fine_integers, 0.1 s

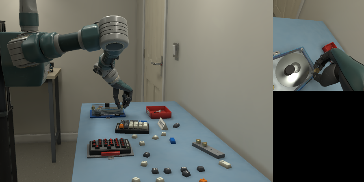R 439 64 903, 0 0 -100, 87 48 0, 9, tips 15 34 124, 24 57 125, 6 58 125, -10 40 65, -21 39 59. Base. Camera 296 -1285 1246, 15 97 -20, 99 -15 1
43912,6428,90280,-15922,-27028,24,927,1458,3359,12393,2381,5739,12525,633,5834,12488,-992,4012,6547,-2142,3903,5926,0,0,0

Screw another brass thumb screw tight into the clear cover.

43901,6424,90258,-21265,-23205,43,0,1594,4321,12137,2318,5298,12373,626,5240,12302,-992,3995,6277,-2042,3903,5626,5,-6,-3
